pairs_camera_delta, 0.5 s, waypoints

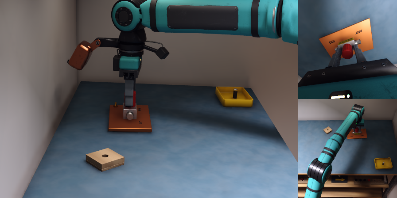R -50 -2 1315, -4 95 32, -7 32 -95, 40. Camera 1278, 4 -95 -32

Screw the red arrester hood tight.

position x=+0 y=+0 z=+0 rotation rx=+2.3 ry=-66.0 rz=-21.9
